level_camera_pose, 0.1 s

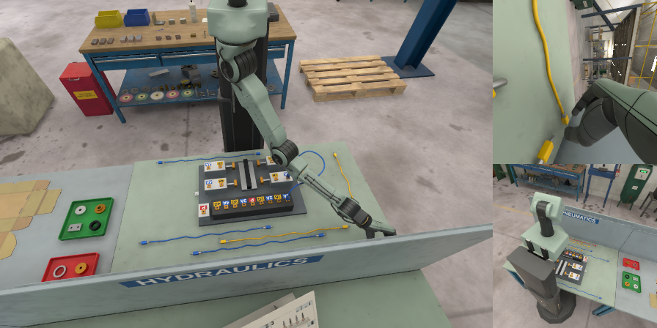R 572 1002 317, 23 67 -71, 96 -4 28, 15, tips 20 32 149, 21 80 150, 8 52 90, -14 48 79. Base. Camera 1033, -1 79 62, 100 1 0
R643750329523567429596496528015t500500500i500500500m500500500r500500500 B500500500

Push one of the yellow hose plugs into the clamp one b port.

R643754329524566429596496529002t500510500i501492500m500500501
